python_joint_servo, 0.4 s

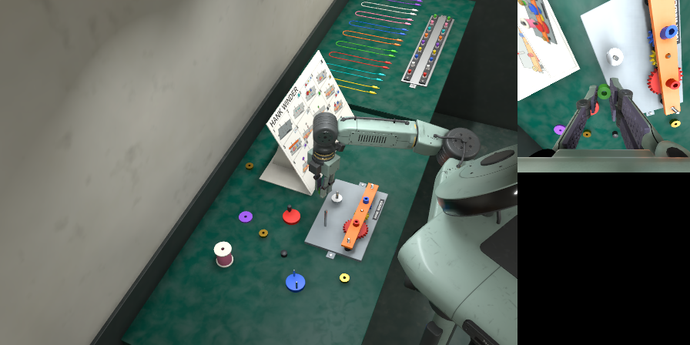R joints 64 103 -79 110 105 -95 -48, 676 -51 104, 1 0 -100, -99 -11 -1, 19. Torso joints 602. Base. Camera -140 713 1361, 57 -38 -73, -60 -80 -6
arm.servo_j([1.111, 1.792, -1.381, 1.927, 1.841, -1.657, -0.832])
arm.gripper.move(0.019)
torso.move(0.602)
base.move(0.000, 0.000, 0.000)

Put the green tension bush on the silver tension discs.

arm.servo_j([1.225, 1.729, -1.359, 1.948, 1.803, -1.705, -1.294])
arm.gripper.move(0.000)
